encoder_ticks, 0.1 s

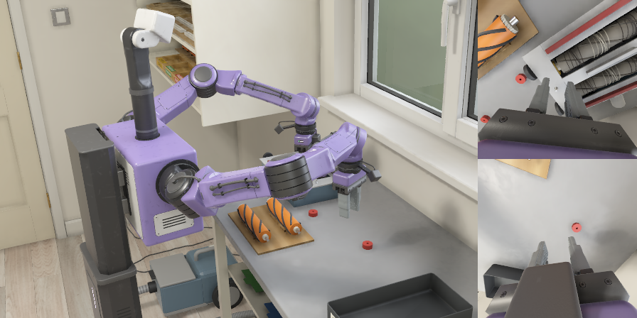R joints 129 56 52 101 -41 -99 -46, 508 -302 142, 0 0 -100, 92 38 0, 40. L joints 119 7 49 67 -22 -85 18, 586 51 121, 0 -1 -100, 76 65 0, 30. Torso joints 673. Base. Camera -382 -1545 964, 38 84 -40, 90 -44 -6
3513,2691,2638,3196,1583,925,1523,40,3402,2122,2605,2815,1799,1077,2254,30,673,0,0,2048

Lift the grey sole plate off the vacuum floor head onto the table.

3618,2724,2562,3279,1606,923,1830,40,3359,2219,2658,2794,1729,1015,1894,30,673,0,0,2048
